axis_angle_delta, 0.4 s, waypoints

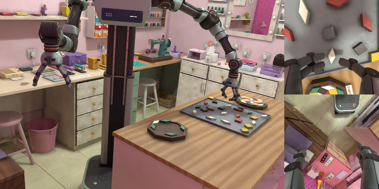R 552 -282 242, 0 0 -100, 0 100 0, 126, tips 0 -75 146, 12 74 147, -12 74 147. L 102 711 62, 0 -1 -100, -89 -45 0, 30, tips 0 25 129, 12 -23 131, -12 -23 131. Base. Camera 1719 21 629, -94 8 -33, 5 100 8

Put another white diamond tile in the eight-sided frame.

right position: 0.1 0.0 0.0; rotation: 0.80 0.59 -0.01 0.1
left position: -0.9 1.3 0.0; rotation: 0.50 0.36 -0.79 0.9; gripper: 3.0; thumb: 0.0 0.0 0.0; index: 0.0 0.0 0.0; middle: 0.0 0.0 0.0
base: 0.0 0.0 0.0
